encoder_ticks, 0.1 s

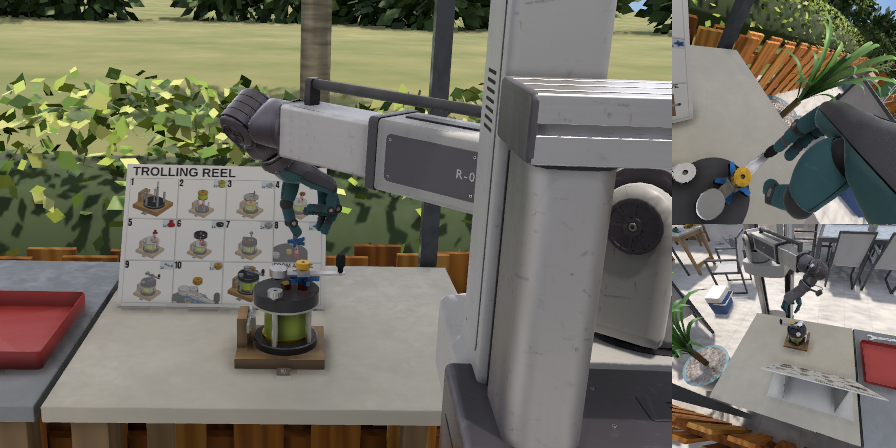R joints -51 92 148 -37 -105 106, 514 397 240, 2 -3 -100, 50 -87 4, 32, tips 15 24 122, 24 71 123, 6 71 123, -9 31 79, -18 32 70. Torso joints 697. Base. Camera -727 331 621, 96 2 -29, 3 -100 3
1463,3092,148,1622,859,3253,32,15,24,122,24,71,123,6,71,123,-9,31,79,-18,32,70,697,0,0,2048

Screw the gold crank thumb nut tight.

1438,3109,86,1562,939,3118,33,15,24,122,24,72,123,6,71,123,-9,31,77,-18,32,70,697,0,0,2048
